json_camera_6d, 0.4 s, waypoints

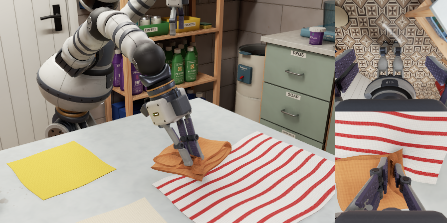R 49 98 842, 39 91 17, -64 40 -65, 11. L 28 -289 1384, 1 93 38, -16 37 -91, 120. Camera 451, -1 -93 -38
{"right": {"position": [0.049, 0.098, 0.842], "rotation": [0.661, -0.140, -0.737, -0.644, 0.399, -0.653], "gripper": 0.011}, "left": {"position": [0.028, -0.289, 1.384], "rotation": [0.987, 0.052, -0.152, -0.160, 0.373, -0.914], "gripper": 0.120}}

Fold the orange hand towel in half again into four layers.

{"right": {"position": [0.054, 0.097, 0.848], "rotation": [0.662, -0.142, -0.736, -0.654, 0.372, -0.659], "gripper": 0.005}, "left": {"position": [0.028, -0.289, 1.383], "rotation": [0.987, 0.053, -0.152, -0.161, 0.374, -0.914], "gripper": 0.120}}
